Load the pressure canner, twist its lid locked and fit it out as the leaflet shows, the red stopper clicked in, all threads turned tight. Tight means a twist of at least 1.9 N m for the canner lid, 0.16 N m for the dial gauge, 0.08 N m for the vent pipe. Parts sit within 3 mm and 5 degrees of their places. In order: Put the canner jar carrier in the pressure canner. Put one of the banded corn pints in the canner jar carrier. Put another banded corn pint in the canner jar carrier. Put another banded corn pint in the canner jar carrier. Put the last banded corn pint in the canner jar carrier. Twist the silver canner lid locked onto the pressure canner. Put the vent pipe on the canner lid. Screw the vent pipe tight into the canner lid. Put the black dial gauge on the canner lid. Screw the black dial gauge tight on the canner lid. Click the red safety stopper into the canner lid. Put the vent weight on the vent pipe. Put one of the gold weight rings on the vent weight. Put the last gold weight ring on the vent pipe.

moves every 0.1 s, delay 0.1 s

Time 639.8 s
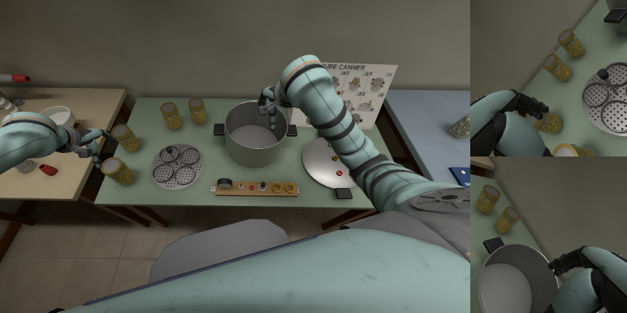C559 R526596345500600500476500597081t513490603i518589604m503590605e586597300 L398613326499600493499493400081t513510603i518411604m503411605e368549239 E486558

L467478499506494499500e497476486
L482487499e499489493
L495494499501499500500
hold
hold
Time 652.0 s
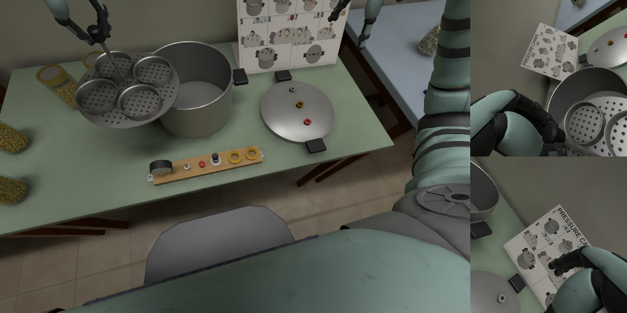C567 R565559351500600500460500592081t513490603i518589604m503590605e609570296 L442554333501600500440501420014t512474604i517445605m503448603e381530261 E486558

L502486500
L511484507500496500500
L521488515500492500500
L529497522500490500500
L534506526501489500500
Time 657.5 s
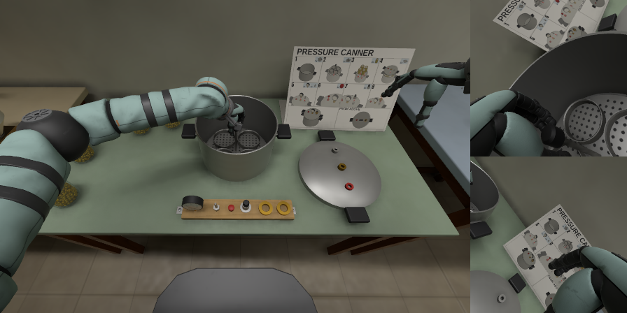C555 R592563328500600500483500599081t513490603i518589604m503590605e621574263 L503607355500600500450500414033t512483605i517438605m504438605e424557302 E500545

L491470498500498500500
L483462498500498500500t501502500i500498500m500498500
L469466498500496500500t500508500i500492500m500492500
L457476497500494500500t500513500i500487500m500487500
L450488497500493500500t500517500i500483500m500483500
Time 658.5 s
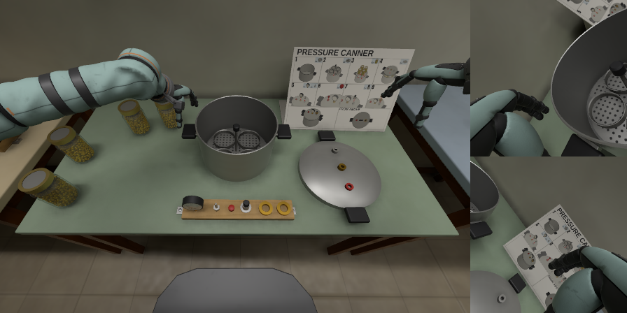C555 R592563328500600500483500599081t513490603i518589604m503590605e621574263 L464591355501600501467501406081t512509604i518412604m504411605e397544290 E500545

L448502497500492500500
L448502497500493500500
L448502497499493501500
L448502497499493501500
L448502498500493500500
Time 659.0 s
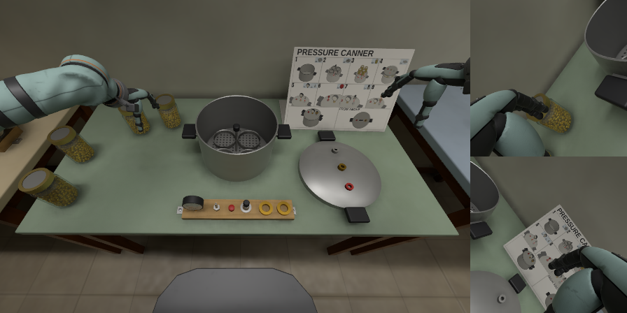C555 R592563328500600500483500599081t513490603i518589604m503590605e622574264 L435593354500600500481500402081t512510603i518411604m504410606e383542276 E500545

L447502498500492500500
L448502497500492500500
L448502497500493501500
L448502497500493501500
L448501497500492500500
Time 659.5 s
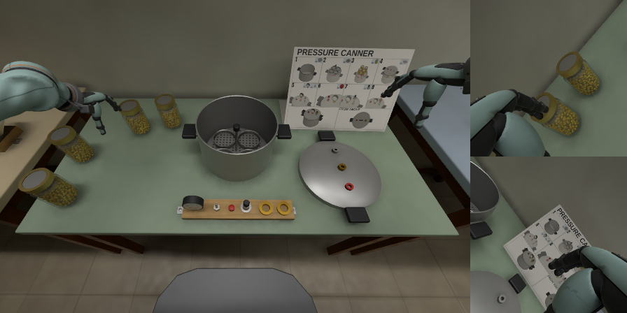C555 R592563328500600500483500599081t513490603i518589604m503590605e622574264 L406595353500600500495500400081t512510603i518411604m504410606e375539263 E500545

L448501497500492500500
L449502498500493501500
L449502498500493501500
L449502497500492501500
L451501497500493501500e500501500
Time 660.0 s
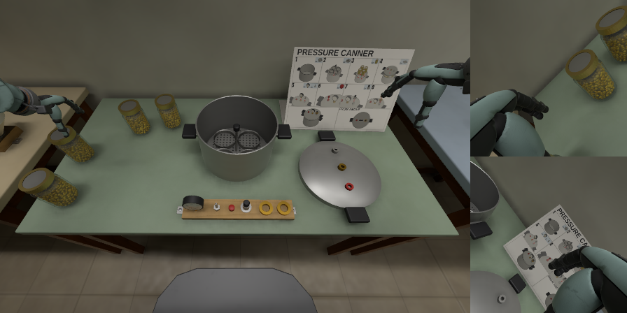C555 R592563328500600500483500599081t513490603i518589604m503590605e622574264 L377596352500600500509500400081t512510603i518411604m504410606e373538257 E500545

L455502497500494500500
L470505498501495500500
L485507499
L495504499500499501500
hold
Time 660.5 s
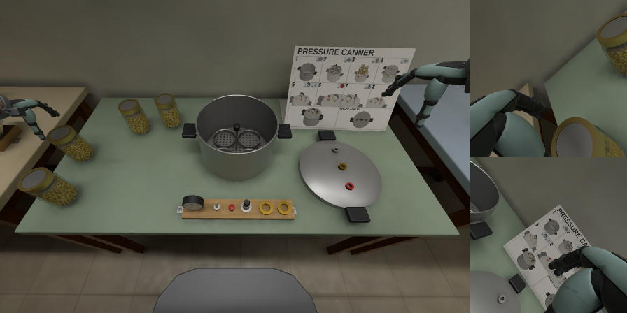C555 R592562328500600500483500599081t513490603i518589604m503590605e622574264 L360599352500600500517500402081t512510603i518411604m504410606e373540257 E500545

hold
hold
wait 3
L502498499
hold
hold
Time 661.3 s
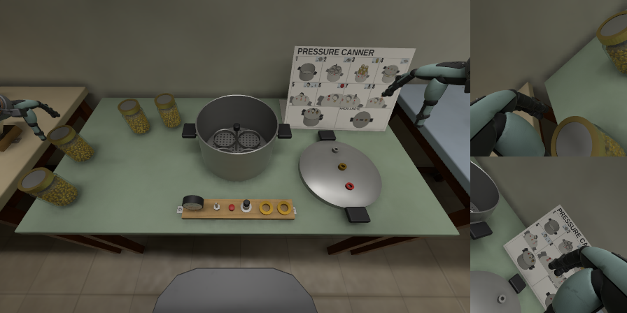C555 R592562328500600500483500599081t513490603i518589604m503590605e622574264 L360600352500600500518500402081t512510603i518411604m504410606e373540257 E500545

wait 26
L500499499
L501503499
L501508500500501500500
L501515500
L501519499
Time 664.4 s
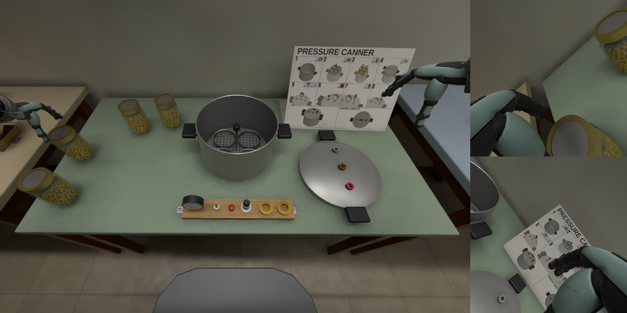C555 R592562328500600500483500599081t513490603i518589604m503590605e622574264 L360603352500600500517500401081t512510603i518411604m504410606e373541258 E500545

L501516499
L500511499t500492501i500505501m500503499
Lt500490501i500511501m500508499
L501499499t500491501i500513501m500511500
L501498499501501500500t500492500i500505500m500507500
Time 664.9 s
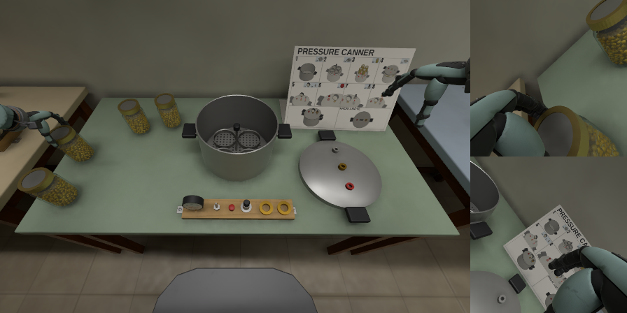C555 R592562328500600500483500599081t513490603i518589604m503590605e622574264 L360610352500600500517500401073t512503604i517419605m504415605e373545259 E500545

Lt500498500i500499500m500506500
L501498498500500500500t501494501i500504501m500501500
L501498499t501483501i500512501m500505500
Lt501473499i500520500m500509500
L501497499t502470498i500522500m500511500
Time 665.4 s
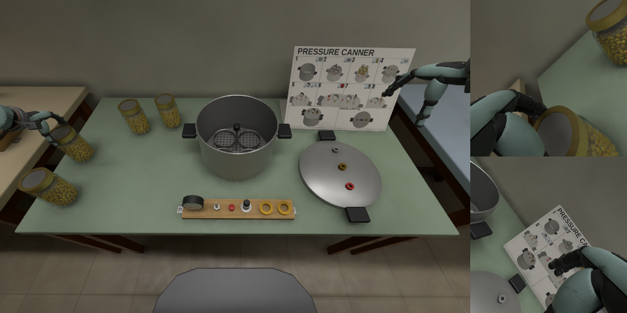C555 R592562328500600500483500599081t513490603i518589604m503590605e622574264 L360610352500600500516500401067t512500604i518420605m504420605e373545259 E500545

L501490499
L501481498t503470498
L502464499t502469497
L505448499
L511442499
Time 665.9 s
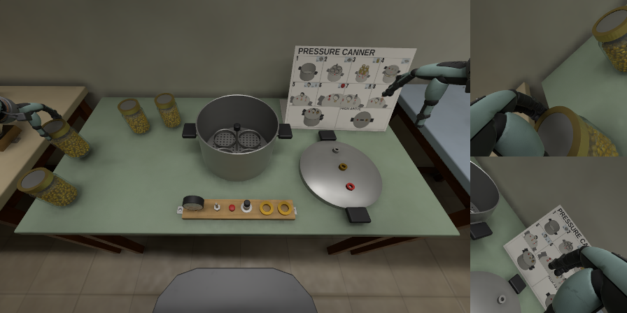C555 R593562327500600500483500599081t513490603i518589604m503590605e623573263 L361600352500600500516500401066t512500605i518421605m504421606e373541257 E500545

L517443500
L524448502
L532453503
L540461503e505487506
L547469503
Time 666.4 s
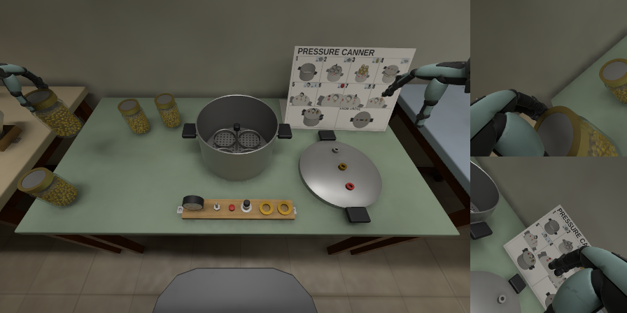C555 R592562328500600500483500599081t513490603i518589604m503590605e622573263 L373574353500600500516500401066t512499605i518421605m504421606e373532255 E500545

L551477504
L553484504
L554490504
L554494504
L555495505
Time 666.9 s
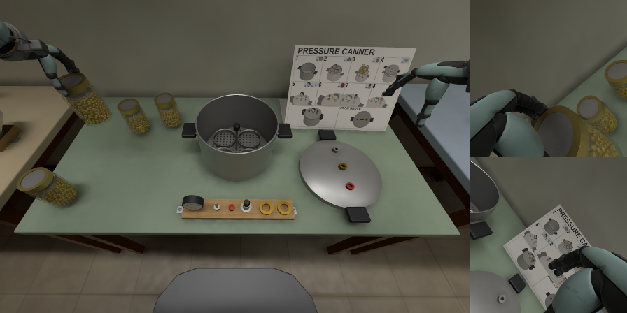C555 R592562327500600500483500599081t513490603i518589604m503590605e622573263 L401566356500600500516500401066t512499605i518421605m504421606e376529262 E500545

L555495504500501499500
L554495504
L554495504
L554495504
L554494504
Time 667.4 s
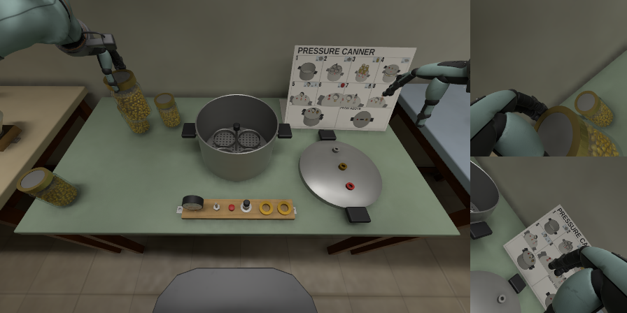C555 R592562327500600500483500599081t513490603i518589604m503590605e622573263 L431565359500600500516500401066t512499605i518421605m504421606e385530276 E500545

L554494504e531497529
L554495504e534496528
L553495503t503470497i498521499e536497526
L553495504501501500500e540496525
L553495504
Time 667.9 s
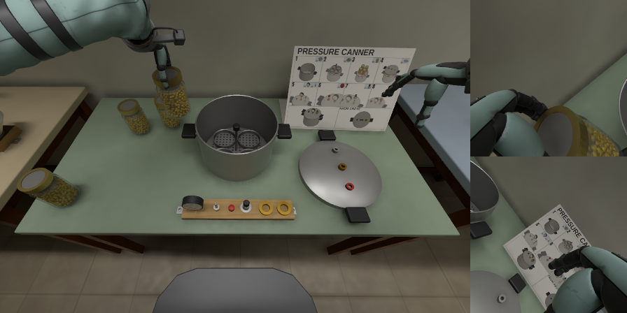C555 R592563328500600500483500599081t513490603i518589604m503590605e622574263 L461565362500600500516500401066t513499605i518421605m504421606e402529292 E500545

L553495503
L553494504
L553495504
L553495503
L552494503t500470497
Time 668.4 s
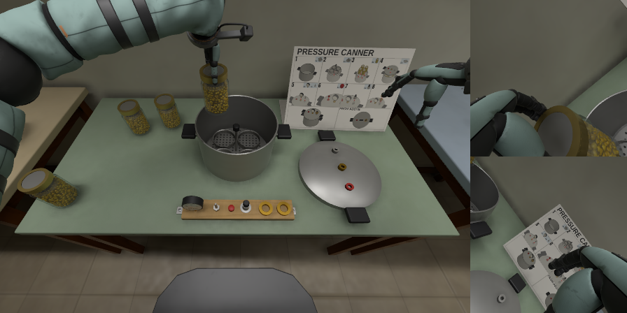C555 R592563328500600500483500599081t513490603i518589604m503590605e621574263 L491564365499600500515500401066t514499605i517421605m503421606e427526302 E500545

L549494504
L545495503
L532497502
L518499500
L506499499
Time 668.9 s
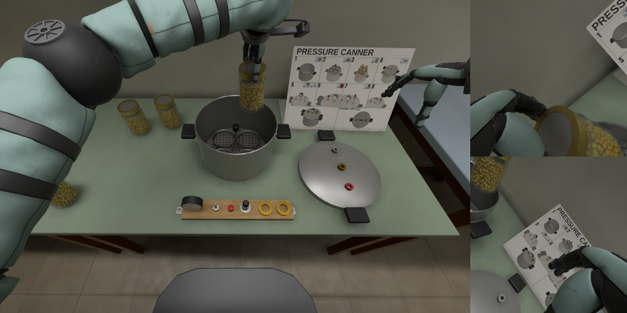C555 R592563328500600500483500599081t513490603i518589604m503590605e621574263 L515564367499600500515500401066t513499605i517421605m503421606e453527303 E500545

L499497499
hold
hold
Lt500471497i500522500m501510499
hold
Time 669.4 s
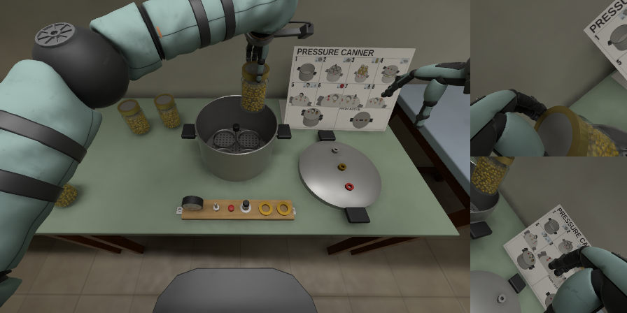C555 R592563328500600500483500599081t513490603i518589604m503590605e621574263 L516564367500600501515501401066t513499605i517421605m503421606e456527303 E500545

L497496497
hold
hold
L498496498
hold
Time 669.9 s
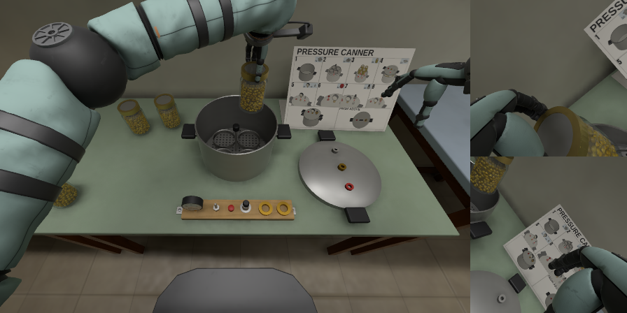C555 R592563328500600500483500599081t513490603i518589604m503590605e621574263 L516564367500600501515501401066t511500604i518421605m504421606e455527303 E500545

hold
L499502497
L499510496499500500500
L499523497
L498536498
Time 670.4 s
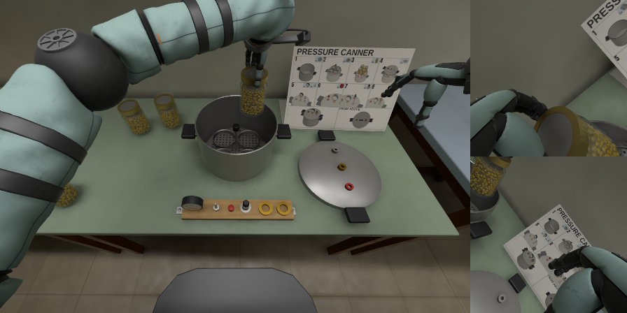C555 R592563328500600500483500599081t513490603i518589604m503590605e621574263 L516569367500600500515500401066t511500604i518421605m504421606e455529303 E500545

L498544498
L499545498t503470497
L499545498
L499542498
L499532497e504518498
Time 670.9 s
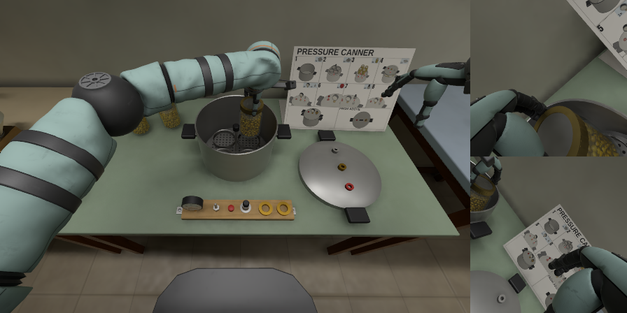C555 R592563327500600500483500599081t513490603i518589604m503590605e621574263 L516595367500600499515499401066t512500604i518421605m504421606e454543304 E500545

L499521497e504511499
L498511498e503508499
L498505499e503506499
Le503502499
L499497498
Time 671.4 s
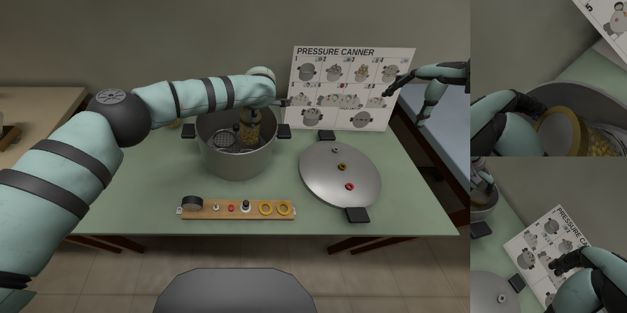C555 R592563327500600500483500599081t513490603i518589604m503590605e621573263 L515606367500600500515500401066t512499604i518421605m504421606e455549304 E500545

hold
hold
L499498499
L499501499t501477499i499516500m500507499
L498500499t500492501i499505501m500502500
Lt500501500i500499500m500499500
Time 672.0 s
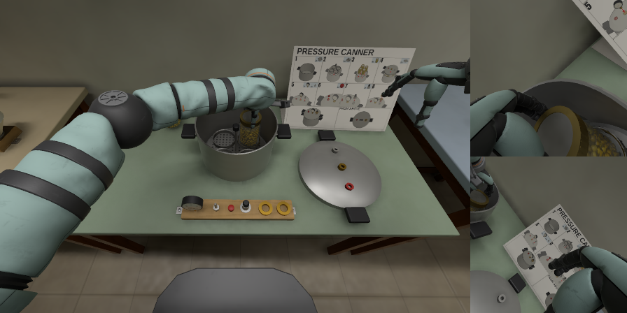C555 R592563327500600500483500599081t513490603i518589604m503590605e621573263 L515607367500600499515500401066t512500604i518421605m504421605e456550304 E500545

L499498498t500501500i500499500m500499500
Lt500501500i500498500m500498500
Lt500501500i500498500m500498500
Lt500506500i500495500m500494500
Lt501509499i500493499m500492500
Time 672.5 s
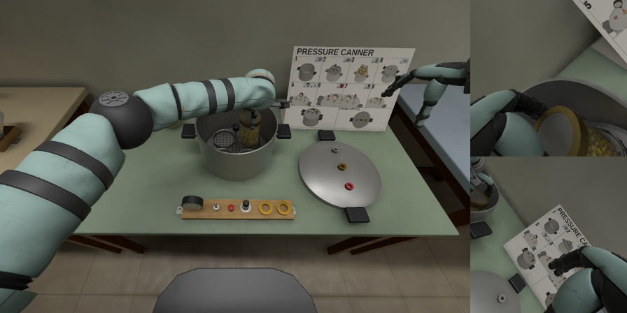C555 R592563328500600500483500599081t513490603i518589604m503590605e621574263 L515607367500600500515500401072t512503604i518417605m504418605e456550304 E500545

Lm500493500
Lt501503499
L499497499
L498490499
L497481499
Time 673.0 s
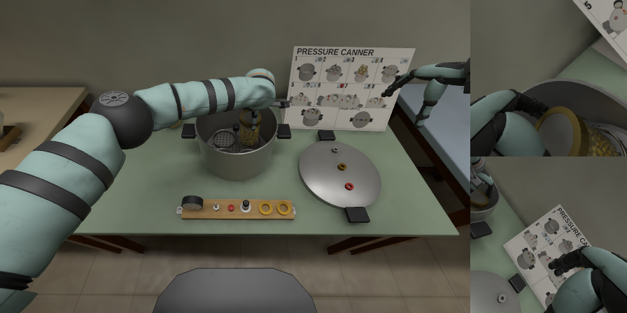C555 R592563328500600500483500599081t513490603i518589604m503590605e621574263 L515606367500600500515500401081t513510603i518411604m504411606e456550304 E500545

L493467500
L487456502
L476458506
L464465510e473481501
L454479514
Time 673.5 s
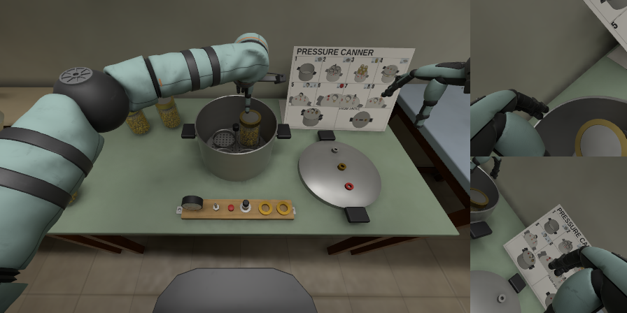C555 R592563328500600500483500599081t513490603i518589604m503590605e621574263 L507588370500600500515500401081t513511603i518411604m504411606e449541305 E500545

L450492515
L448502516500499500500
L448507516
L448509515
L449510515
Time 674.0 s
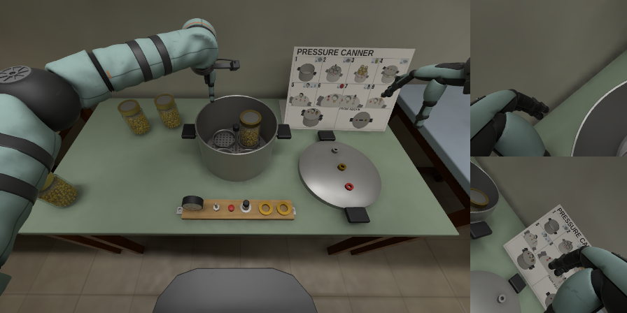C555 R592563328500600500483500599081t513490603i518589604m503590605e621574263 L480587379500600500516500401081t513511603i518411604m504411606e430540304 E500545

L449510515
L448510515500499500500
L448510515e486506495
L449510515
L450509515
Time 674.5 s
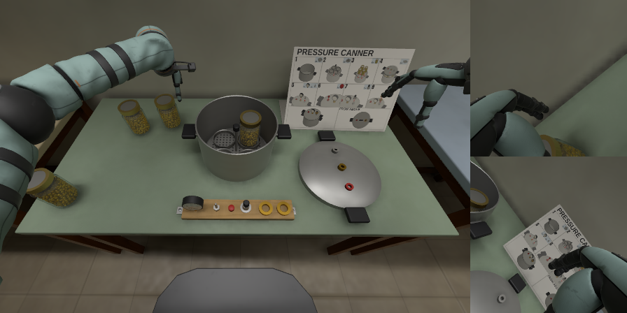C555 R592563328500600500483500599081t513490603i518589604m503590605e621574263 L452594389500600499516499401081t513511603i518411604m504411606e418545301 E500545

L455509513501499500500
L470510508
L484510504
L494505500
L499500499
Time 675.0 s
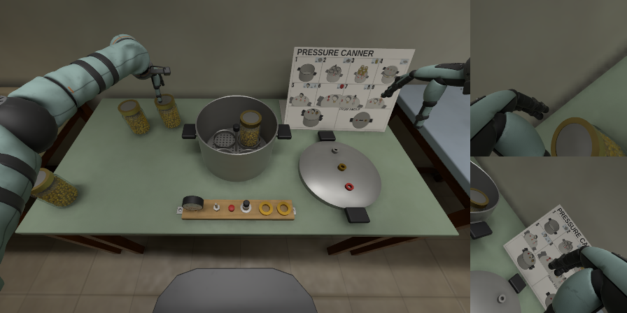C555 R592563328500600500483500599081t513490603i518589604m503590605e622574263 L435600394500600500517499401081t513511603i518411604m504411606e416549300 E500545

hold
hold
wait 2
L501498498
hold
hold
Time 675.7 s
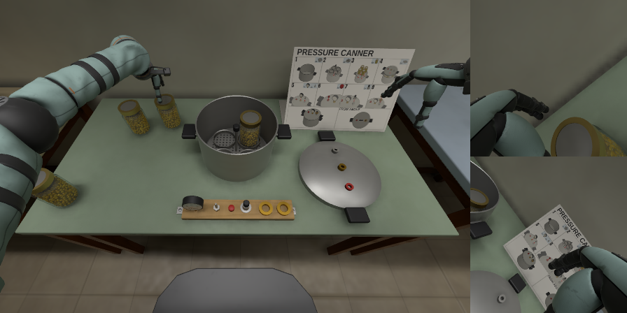C555 R592563328500600500483500599081t513490603i518589604m503590605e621574263 L435600395500600500517500401081t513511603i518411604m504411606e416549300 E500545

hold
L500503498
L500508498
L500515498
L500520498
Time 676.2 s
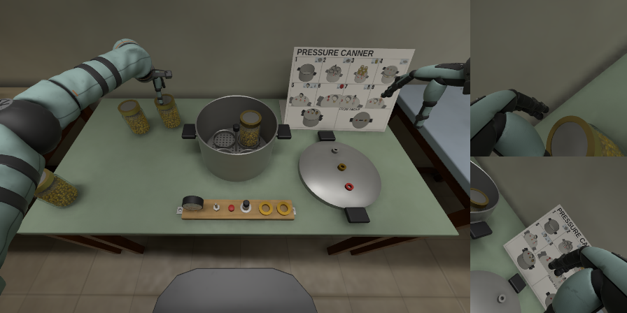C555 R592563328500600500483500599081t513490603i518589604m503590605e621574263 L435603395500600500517500401081t513511603i518411604m504411606e417550300 E500545

L499517498
L499511498t500492502i500503501m500502500
L499505498t500490502i500508501m500508500
Li500511501m500511500
L500498498500501500500i500510500m500511500
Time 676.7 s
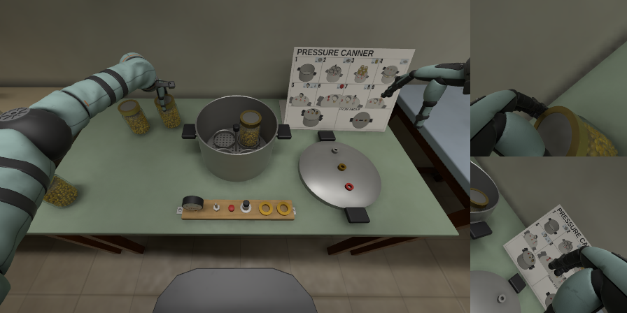C555 R592563328500600500483500599081t513490603i518589604m503590605e621574263 L435610395500600500517500401075t513504605i518417606m504415606e419555300 E500545

Lt499501500i500504500m500504500
Lt499500500i500501500m500499500
Lt500488501i500506501m500502500
L500496498t501476501i499514501m500506500
L500490498t501470499i499520500m500510499
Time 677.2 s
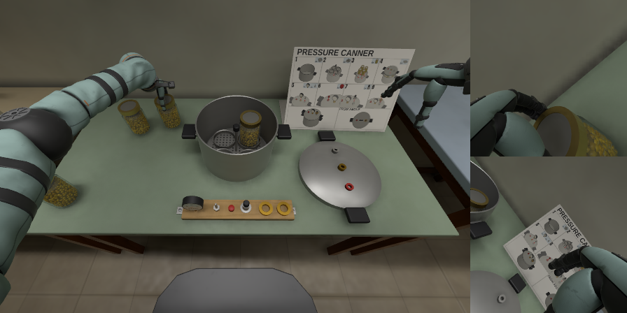C555 R592563328500600500483500599081t513490603i518589604m503590605e621574263 L435610395500600500516500401069t513502605i518420605m504420605e419555300 E500545

L500482498t501472499m500510499
L501467497i500520500m500511499
L504452495501501500500e493477500
L510445493501504500500e495474501
L515446491500506500500i499520500e498477500
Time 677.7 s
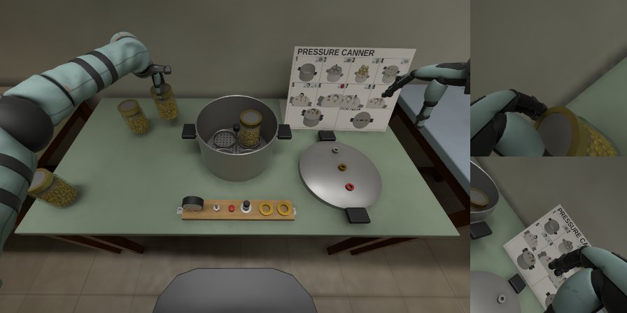C555 R592563327500600500483500599081t513490603i518589604m503590605e622574263 L437595393500600500515500401066t513500605i518421605m503421605e416548299 E500545

L521450488500508500500e499479500
L527455486500511500500e501481500
L533460483499513500500e503484499
L537465481499514500500e505486500
L541470480500516499500e506489501
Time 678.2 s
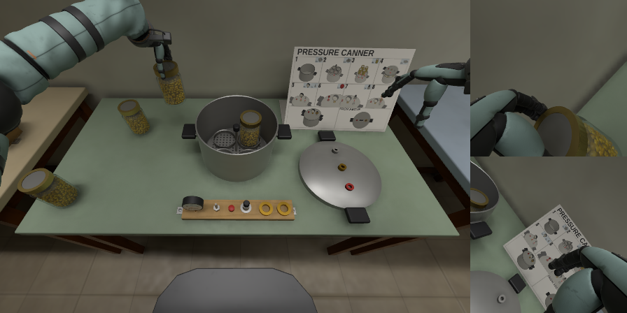C555 R592563327500600500483500599081t513490603i518589604m503590605e622574263 L451572387500600500495500400066t513500605i518421606m503421605e413537298 E500545

L543475479500517499500e509492503
L544478478500517500500e511494503
L545479478500518500500e514494504
L544479478499518499500e516495505
L543482478499517499500e518496506
